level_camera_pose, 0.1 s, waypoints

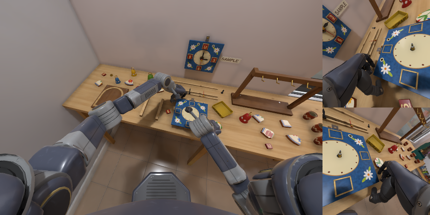R 238 611 263, -1 100 -1, 87 1 49, 28, tips 16 17 107, 16 77 107, 7 43 74, -10 40 66, -22 39 59. L 110 610 485, -1 100 -1, -87 -1 -50, 28, tips 16 -17 106, 16 -76 107, 6 -43 74, -10 -41 65, -22 -40 59. Base. Head 0 55. Camera 1487, 0 82 57, 100 0 0
R559653316499600499587501549028t500500500i500500500m500500500r500500500l500500500 L527652371499600499413499450028t500500500i500500500m500500500r500500500l500500500 B500500500 E500500

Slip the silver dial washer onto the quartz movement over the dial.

R559652316499600499587501549028m500500499 L527650371499600499413499450028t500501500r500501501 E497499
